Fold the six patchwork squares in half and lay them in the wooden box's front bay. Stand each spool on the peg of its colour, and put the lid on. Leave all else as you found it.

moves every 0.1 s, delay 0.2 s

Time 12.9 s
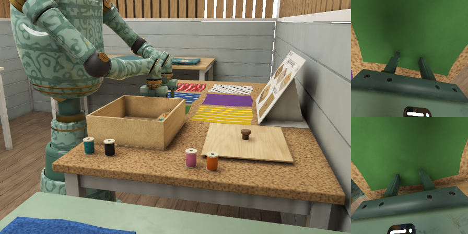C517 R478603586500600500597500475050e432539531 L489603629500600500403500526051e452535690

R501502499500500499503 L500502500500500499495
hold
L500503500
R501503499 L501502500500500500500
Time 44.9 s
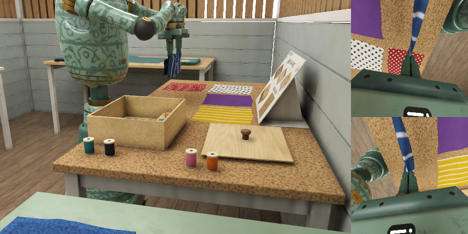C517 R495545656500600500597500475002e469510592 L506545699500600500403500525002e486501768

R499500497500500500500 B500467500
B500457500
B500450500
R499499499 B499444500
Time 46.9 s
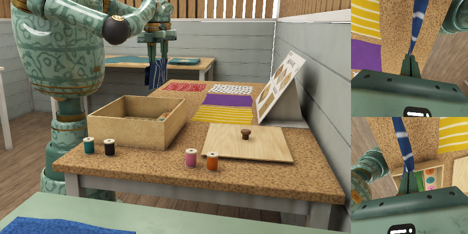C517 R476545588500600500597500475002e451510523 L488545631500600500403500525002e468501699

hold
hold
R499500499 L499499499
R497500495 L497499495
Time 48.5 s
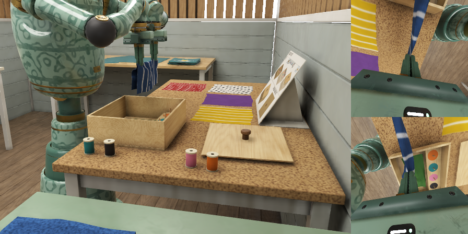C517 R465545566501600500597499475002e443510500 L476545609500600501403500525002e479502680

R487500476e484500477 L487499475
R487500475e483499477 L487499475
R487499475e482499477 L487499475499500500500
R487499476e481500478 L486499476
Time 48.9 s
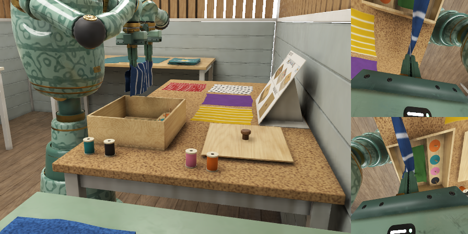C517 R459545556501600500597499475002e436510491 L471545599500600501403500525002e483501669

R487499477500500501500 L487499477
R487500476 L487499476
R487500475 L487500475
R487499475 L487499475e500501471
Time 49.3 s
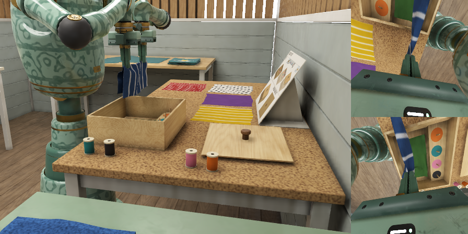C517 R454545546501600500597500475002e428510482 L465545589500600500403500525002e485500658

R487499475 L487499475e499502471
R487500476 L486499476e498501472
R487500477 L487500477
R487499476 L487499476
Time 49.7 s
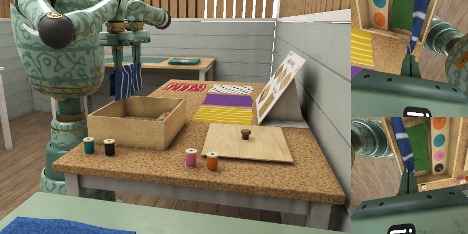C517 R448544535500600500597500475002e418509473 L460544578500600500403500525002e485500646

R487500476e470498486 L487500476
R488503476e469501488 L487502476
R489507478 L488507478
R491514485 L492515485
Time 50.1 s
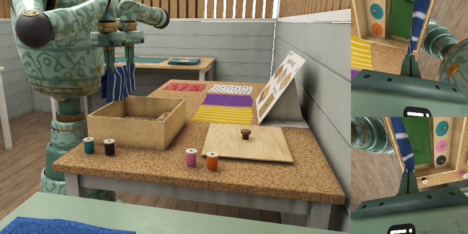C517 R443544526500600500597500475002e406508467 L454544568500600501403500525002e483499634

R494521492 L495521492
R497526497 L497526497e492525499
R499527499 L499527499e491527502
R499527500 L499527501
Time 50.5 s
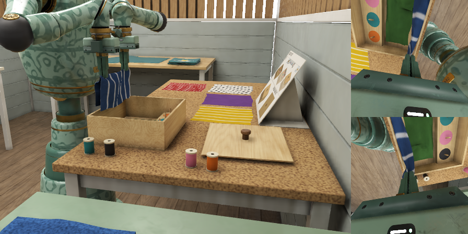C517 R439550519500600500597500475002e395510464 L450550562500600500403500525002e480504627

R499526501 L499526501
R499523501 L499524501
R500520501e491514506 L500520501
R500514500e493511505 L500515501
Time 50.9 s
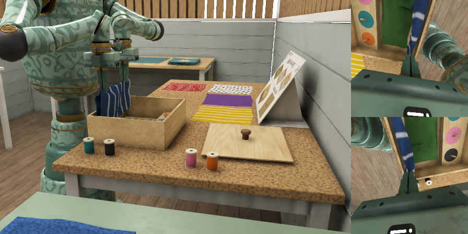C517 R439562519500600500597500475002e390517466 L450561561500600500403500525002e476514629

R500509501 L500510500
R500504500
hold
R499500500
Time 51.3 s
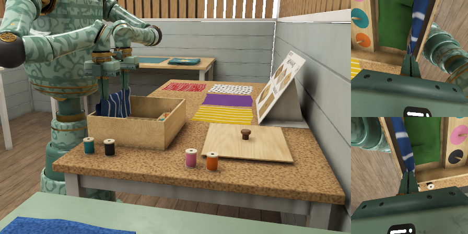C517 R439568519500600500597500475002e388522468 L450568562500600500403500525002e474519630

hold
hold
hold
hold
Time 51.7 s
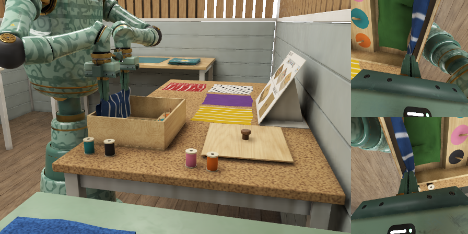C517 R438569519500600500597500475002e387522469 L450569561500600500403500525002e474519630

R502501500 L501502500
R505503499 L504504500
R508506499 L508506499
R510508498 L510508498
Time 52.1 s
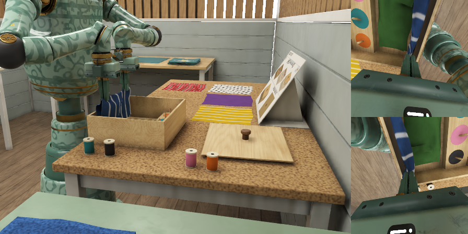C517 R439569519500600500597500475002e388522469 L450569561500600500403500525002e474519630

R511509498 L511509498
R511509498 L511509498
R512509498 L512509498e495508501
R511510498 L511510498
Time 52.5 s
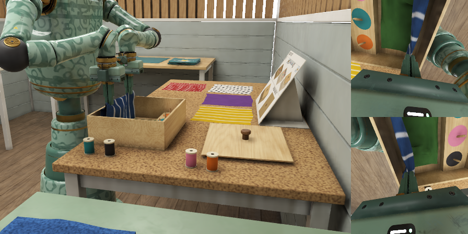C517 R443573518500600500597500475002e389524470 L454573561500600500403500525002e473521631

R511510498 L511510498
R511510498 L511510498
R511509497 L511510497
R511509497 L510510497
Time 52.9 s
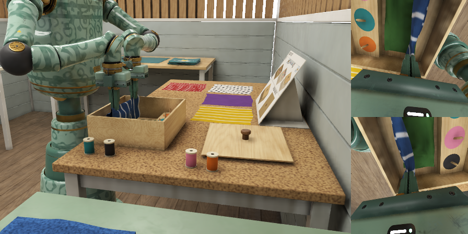C517 R448577517500600500597500475002e391527473 L459577559500600500403500525002e471524631

R511510498 L510510498
R510510498 L510510498
R510510498 L511510498
R510510497 L511510498
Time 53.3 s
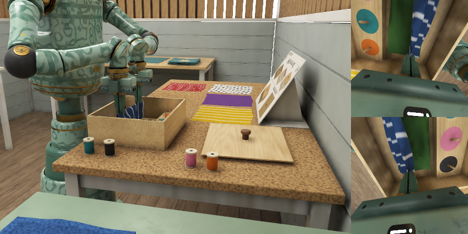C517 R453581515500600500597500475002e393530475 L464581558500600500403500525002e470526631

R510511498e503509508 L510511498
R510511498e503509509 L509511498
R510511498 L509511498
R510510498 L510510498
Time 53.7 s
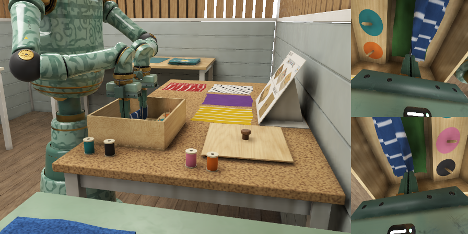C517 R457586514500600500597500475002e394533478 L468586557500600500403500525002e469527630

R510511498 L510511498
R509511498 L509511498
R509511498 L509512498
R508511498 L508511498
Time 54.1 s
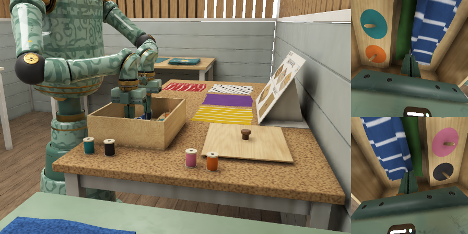C517 R461591513500600500597500475002e396535481 L472591556500600500403500525002e467528629

R507510498 L507510499
R506509499 L505509499
R504506500 L504507500
R502504500 L503504500
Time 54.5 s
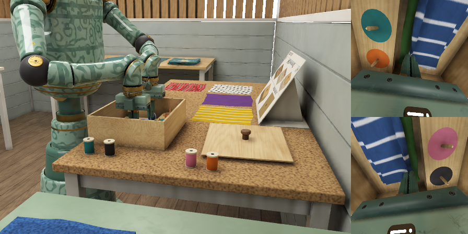C517 R464596512500600500597500475002e398537483 L476595555500600500403500525002e466529627

hold
R500500500 L500500500
L500500500501500500500
hold
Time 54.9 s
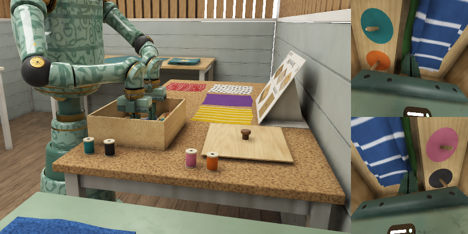C517 R465597512500600500597500475002e399538485 L476597555500600500403500525002e465530626

hold
hold
hold
L499499500
R500500500
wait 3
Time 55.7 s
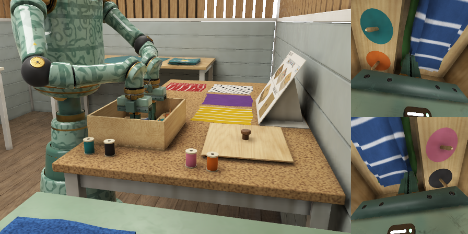C517 R465597512500600500597500475002e399538485 L476597555500600501403500525002e465529625

R501498500500500500510 L501499500499500500510
R502498500500500500514 L502498499499500500514
R501497500 L502498499
R500497500 L501497499
R499496500 L500496500
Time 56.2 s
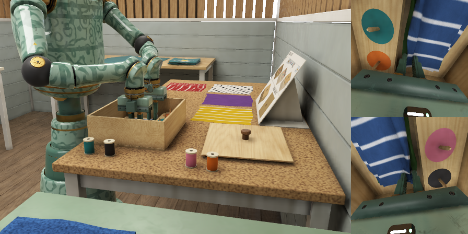C517 R466597512500600500597500475016e399538485 L477597555500600500403500525016e465529626

R500495500500500500504 L500495500500500500504
R500494500 L500494501
R501492500500500500506 L501492500500500500506
R501490500 L501490500
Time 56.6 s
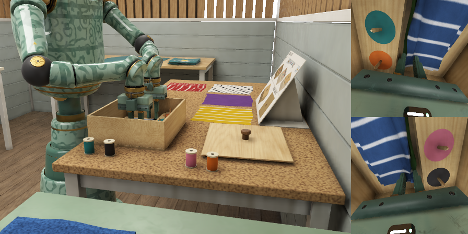C517 R466595512500600500597500475020e400537484 L477595555500600500403500525020e465529626

R500488499500500500508 L500488500500499500508
R500485500 L500485501
R500481500500500500510 L500481500500500500510
R500476501 L500476500
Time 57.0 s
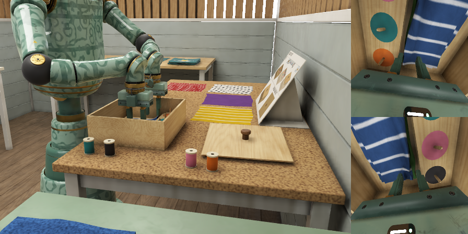C517 R466591512500600500597500475034e400536483 L478592554500600500403500525034e467527626

R500473500500500500506 L500473500500500500506
R499473500 L500472500
R499474500e506490494 L499474500
R499474500 L500474500
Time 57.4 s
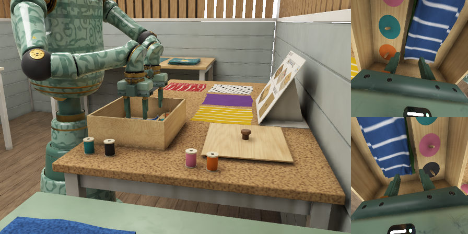C517 R466582512501600500597500475050e402532480 L478582555500600499403501525050e470524627

R500476500500500501500 L500476500
R500485500 L500485501
hold
hold
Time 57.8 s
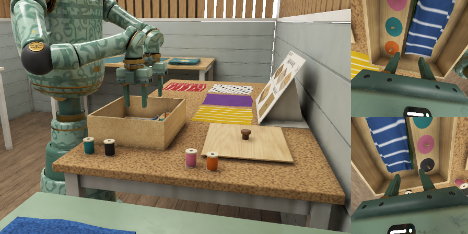C517 R466571512500600500597500475050e404527477 L478572554500600499403501525050e473519628

hold
R500499500 B500501500
L499499500 B500506500
B500512500
B500519501
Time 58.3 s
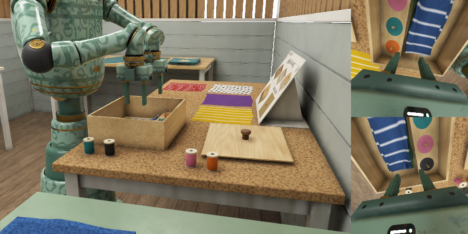C517 R466570512500600500597500475050e405526476 L478570555500600500403500525050e474518628

B500526501
L500500501 B500533501
B500539500
B500545501
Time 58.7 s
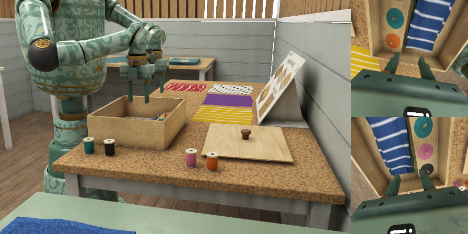C517 R468570519500600500597500475050e407526484 L480570562500600500403500525050e476518635

B500550501
B501555501
B501559501
B500562501
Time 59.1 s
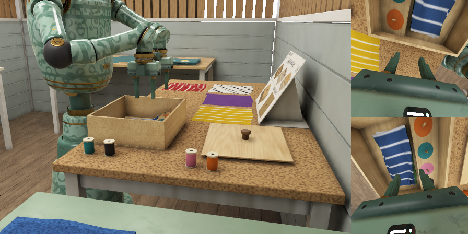C517 R473570537500600500597500475050e412526501 L484570580500600500403500524050e480518653

B500565502
B500567502
B500568501
B500569501
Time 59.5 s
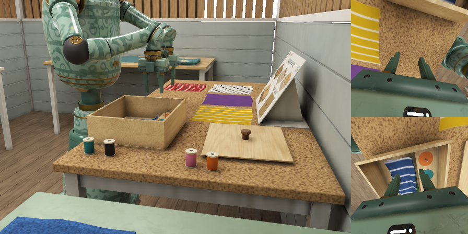C517 R480570562500600500597500476050e419526526 L491570605500600500403500524050e486518678

B501570502
B501569502
B500567501
B500564501
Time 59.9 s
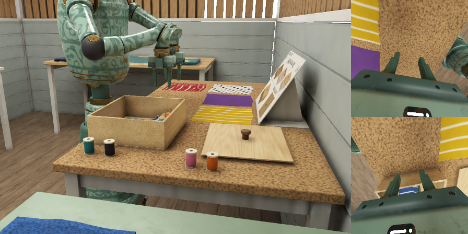C517 R487570590500600500597500476050e426526554 L498570633500600500403500524050e493518706

B500562501
B500559501
B500554501
B500549501
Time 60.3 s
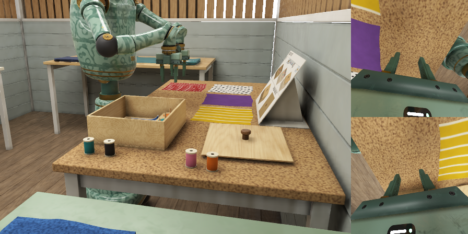C517 R494570616500600500597500476050e433526580 L505570660500600500403500523050e500518732

R499500499 B500545501
B500539501
B500533501
B500526501
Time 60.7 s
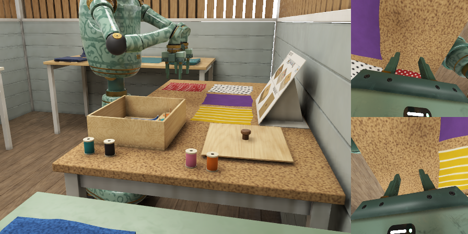C517 R499570637500600500597500477050e439526601 L510570680500600500403500523050e505518753

B500519501
B500512500
B500506500
hold
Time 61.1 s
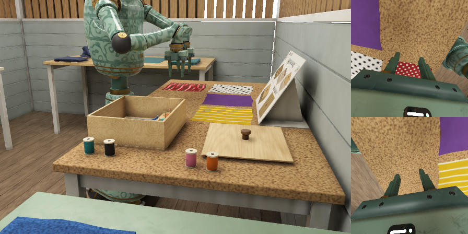C517 R502570649500600500597500477050e442526612 L513570692500600499403500523050e507518764

hold
hold
hold
R501500508 L500500508
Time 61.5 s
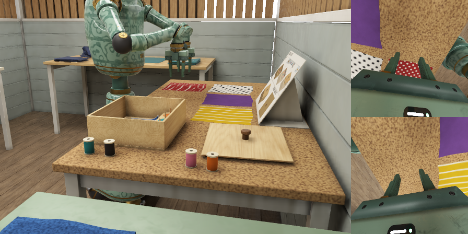C517 R503570650500600500597500477050e442526613 L513570693500600500403500523050e508518766

R502501518 L501501518
R503501530 L503501531
R504501540 L504502539
R504502544 L504502543
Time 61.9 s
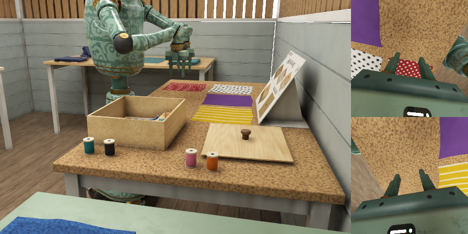C517 R503571653500600500597500477050e444527615 L513571696500600500403500523050e509518769

R504502543e522509525 L504503544
R504502542 L504502543
R504502543 L504502543
R504502544 L504502544e494502541
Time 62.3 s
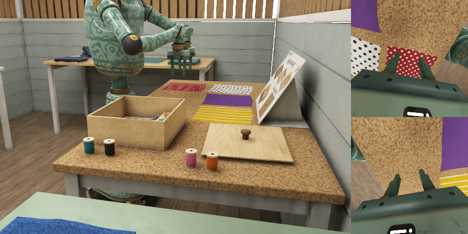C517 R505572670500600500597500477050e453529623 L516571713500600499403501523050e511519786

R504501543 L504503544
R504501543 L504503544
R505502542500499499500e516505533 L504503543
R504504542e513507535 L504503542
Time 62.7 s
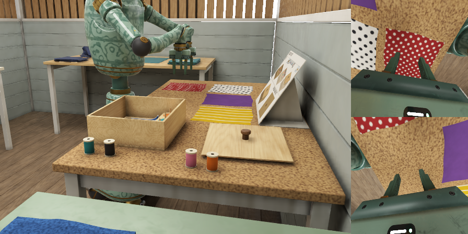C517 R508573688499600500597501477050e462531634 L518573731500600499403501523050e509520804

R503506542e511506536 L503505542
R504511541e507507536 L503511541
R503517538e502510536 L503519539501499500500
R502525533 L502526533
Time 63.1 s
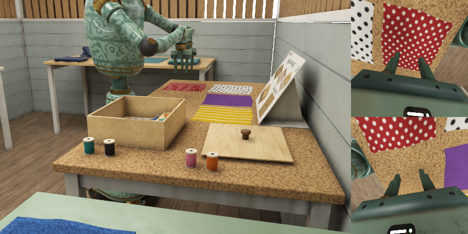C517 R510574705500600499597500478050e469533648 L520574749500600499403500523050e504519820

R502530528 L501530528
R501530522501499499500 L500529523
R501526518 L500525519
R500519512 L500519513
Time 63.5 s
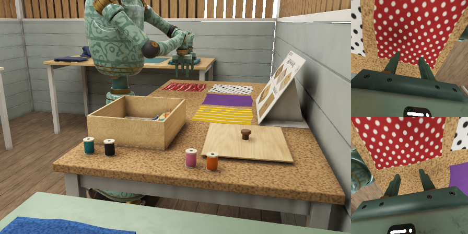C517 R512584719499600499597501478050e469537663 L521584763500600500402500522050e496520831

R500513508 L500513508
R500506503 L500506504
R500502501
hold
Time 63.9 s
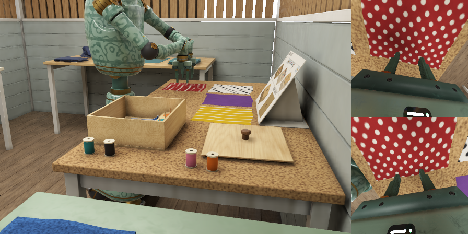C517 R512593725500600500598500478050e467539669 L522593769500600500402500522050e492522834

hold
R500502500 L500502500
R500506501 L500506501
R499510502 L500510501
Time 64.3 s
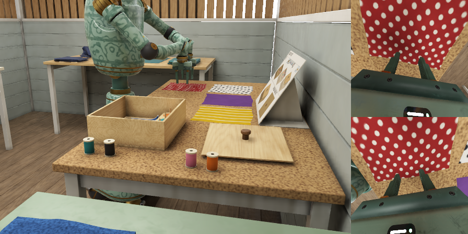C517 R512594726500600500598500478050e467539669 L522593769500600500402500522050e492523834

R499513502 L500513502
R499513502500501500500 L500513502
R500512501 L499511501
R500508501 L500508501500501500500
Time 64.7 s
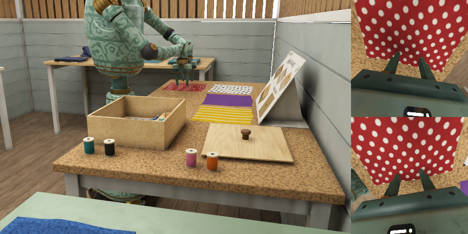C517 R512598726500600500598500478050e467540670 L522598770500600500402500522050e491524833

R499505501 L500505500
L500503500
hold
R500500500
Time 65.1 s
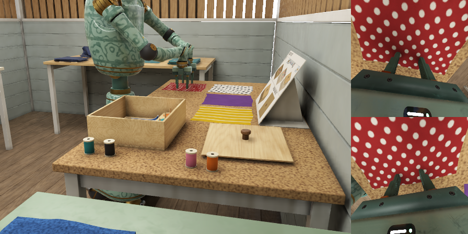C517 R512601727500600500597500478050e466540672 L522601770500600500403500523050e490526833

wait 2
R500500500 L499500500
R500501500 L499501500
R500502500 L500502500
R499503500 L500503500
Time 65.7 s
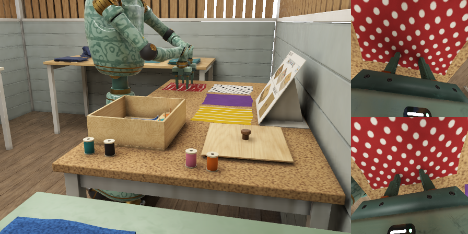C517 R512602727500600500597500478050e466541672 L522602770500600500403500523050e490526832

R499503500 L500503500
R500503500 L499502500
R500502500 L500502500
R500503500 L500503500
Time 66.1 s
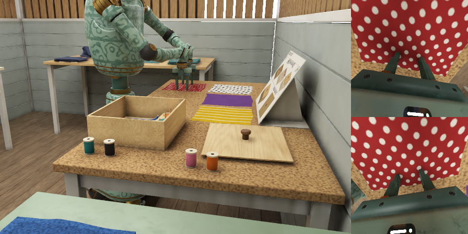C517 R512603727500600500597500477050e466541672 L522603770500600500403500523050e490526832

hold
L500502500
hold
R500502500500500500495 L500502500500500500494
hold
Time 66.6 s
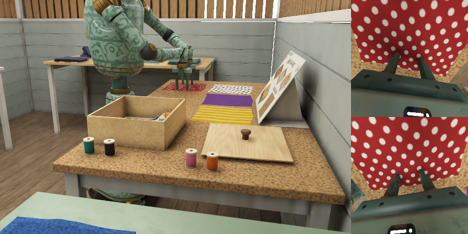C517 R512603727499600500598500478050e466541672 L522603770500600500403500523050e490526832

R501502499500501499497
hold
R501502499500500499496 L500502500500499500494
hold
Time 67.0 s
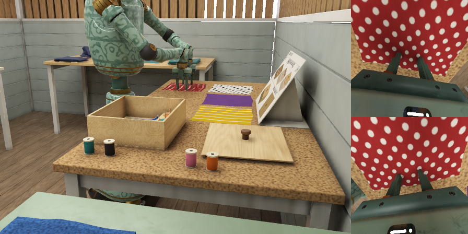C517 R511603727499600500597501478043e466541672 L522603770500600500403500523044e490526832

R501502499500500499493 L500502500500500500494
hold
R501502499499500499494 L500503500500500500494
hold
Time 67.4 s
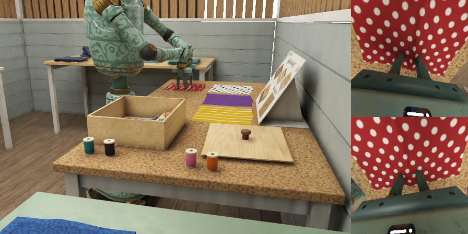C517 R511603727499600500598501478033e466541672 L522603770500600500403500522034e490526832

R502503499500500500494 L500502501500500500493
hold
R502502499500501499494 L500502500501500500494
hold
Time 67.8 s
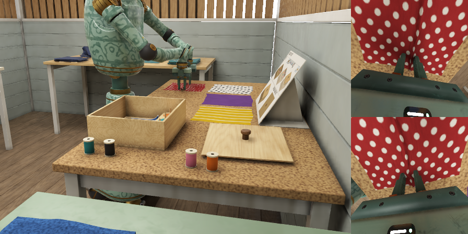C517 R511603727499600500598501478022e466541672 L522603770500600500403500522022e490526832

R501502499500500499494 L500503500500500500494
hold
R501503499499500500496 L500502501500500500496
hold
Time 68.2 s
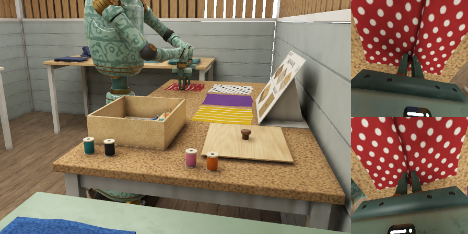C517 R511603727500600500598500478012e466541672 L522603770500600500402500522012e490526832

hold
R501502499500500499495
hold
hold
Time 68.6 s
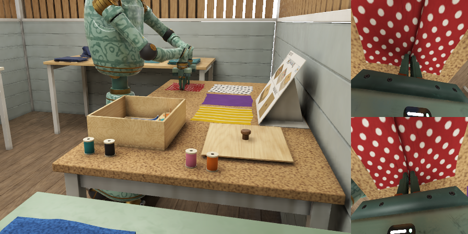C517 R512603727499600500598500478002e466541673 L521603770500600500403500522006e490526832

hold
R501503498
L501503500
hold
L501502501
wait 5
R500502499 L501503500
hold
R501503499 L501502501
